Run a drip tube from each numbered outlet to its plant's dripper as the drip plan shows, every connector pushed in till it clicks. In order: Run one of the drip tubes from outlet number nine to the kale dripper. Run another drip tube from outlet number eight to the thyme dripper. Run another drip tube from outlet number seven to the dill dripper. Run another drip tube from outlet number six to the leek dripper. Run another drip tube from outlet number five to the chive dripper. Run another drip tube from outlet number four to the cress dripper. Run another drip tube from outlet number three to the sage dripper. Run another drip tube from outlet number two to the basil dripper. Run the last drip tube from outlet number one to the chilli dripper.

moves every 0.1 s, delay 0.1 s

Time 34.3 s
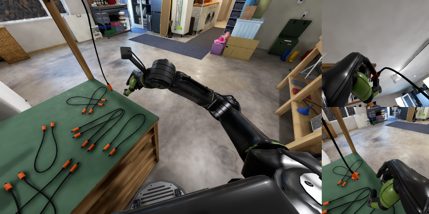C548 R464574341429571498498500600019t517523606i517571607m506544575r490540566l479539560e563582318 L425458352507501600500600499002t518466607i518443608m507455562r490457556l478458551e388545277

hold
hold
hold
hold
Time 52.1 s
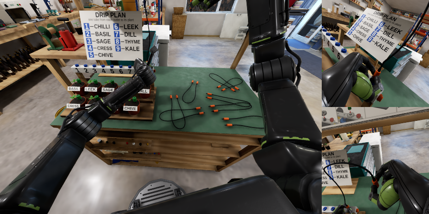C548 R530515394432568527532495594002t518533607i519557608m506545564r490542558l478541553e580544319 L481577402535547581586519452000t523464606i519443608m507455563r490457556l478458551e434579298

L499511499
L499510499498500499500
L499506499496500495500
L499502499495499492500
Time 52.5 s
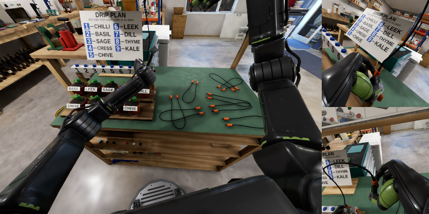C548 R530515394432568527532495594002t518533607i519557608m506545564r490542558l478541553e580544319 L481577401535547581586519452000t523464606i518443608m507455563r490457556l478458551e434579298

L500501499496499494500
L500501499
hold
hold
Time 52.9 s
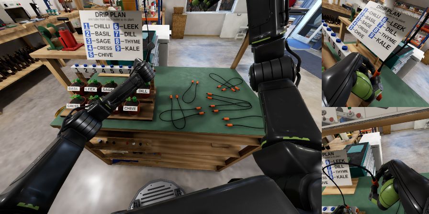C548 R530515394432568527532495594002t518533607i519557608m506545564r490542558l478541553e580544318 L481577401538548579587510452000t523464606i518443608m507455563r490457556l478458551e435579297

L499499499
hold
hold
hold
L499499499
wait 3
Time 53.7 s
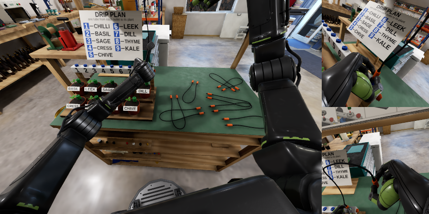C548 R530515393432568527532495594002t518533607i519557608m506545564r490542558l478541553e580544318 L481577401538548579587510452000t522464606i518443608m507455563r490457556l478458551e435579297

Lt499481488i504519487
Lt499490495i502510495
Lt500501500i500501500
L499499499t500503500i500498500
Lt500504500i499496500
Lt499507501i499491499m500501503r500501502l500501502
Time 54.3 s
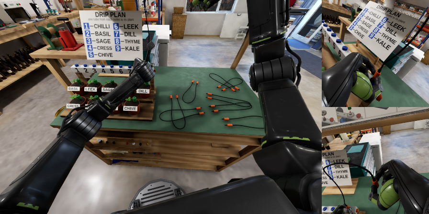C548 R530515393432568527532495594002t518533607i519557608m506545564r490542558l478541553e580544318 L481577401538548579587510452003t522466606i518442608m507455563r490457556l478458551e435579297

Lt496507501m500501506r500503504l501502503
Lt496503500i500496500m500500506r500502506l501503504
Lt497499499m500500506r500501504l500501505
Lm500500505
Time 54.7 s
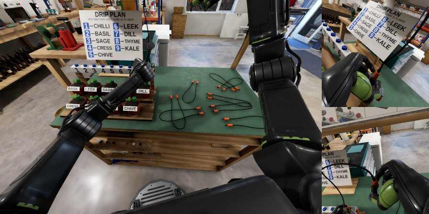C548 R530515393432568527532495594002t518533607i519557608m506545564r490542558l478541553e580544318 L481577401538549579587510452014t519473607i518434608m507456568r490460560l479461554e435579297

Lm500501504r500500502l500500503
L499498499500500498500r500500502
L500498499498500496500r500500502
Rt500503498i500496498 L500497499497500495500r500500502l501500501
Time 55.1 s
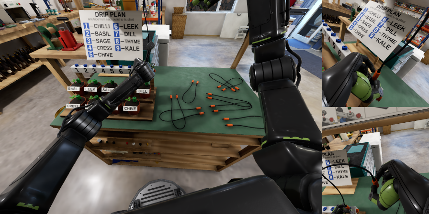C548 R530515393432568527532495594002t518533607i519557608m506545564r490542558l478541553e580544318 L481577401539548579587509452011t518472606i518434608m507457574r490460564l478461559e435579297

L499494498497500494500r500500502
L499495498498500495500
hold
hold
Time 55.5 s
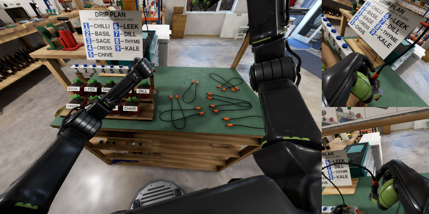C548 R530515393432568527532495594002t518533606i519557608m506545564r490542558l478541553e580544318 L481576401542548577588500452011t518471606i518434608m507457574r490460566l479461560e435578297

hold
hold
L498499498
hold
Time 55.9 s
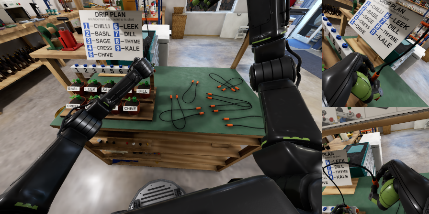C548 R530515393432568527532495594002t518533606i519557608m506545564r490542558l478541553e580544318 L482576401542548577588500452011t518471606i518434608m507457574r490460566l479461560e435578297

hold
Lt500499500i500502500
L499498499t499495500i500505500
L500497499i500505500
Lt500497500i501505500
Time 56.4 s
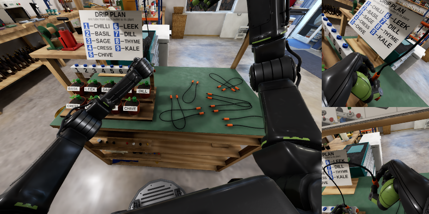C548 R530515393432568527532495594002t518533606i519557608m506545564r490542558l478541553e580544318 L481576401542548577588500452008t518470606i518436608m507457574r490460566l479461560e435578297

Lt501502500i501505500
Lt501504500i501505500
Lt500503500i500505500
Li500505499
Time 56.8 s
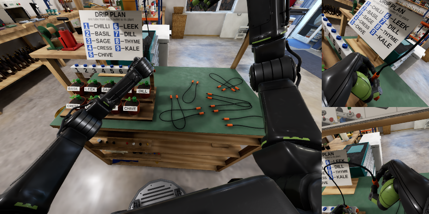C548 R530515393432568527532495594002t518533606i519557608m506545564r490542558l478541553e580544318 L481575401542548577588500452005t518469606i519442608m507457574r490460566l479461560e435578298

Lt500499500i500501499
Lt500494498i501504497m500500499r500500499l500500499
Lt501490496i502508495m500500497r500500497l500500497
Lt501488494i502511493
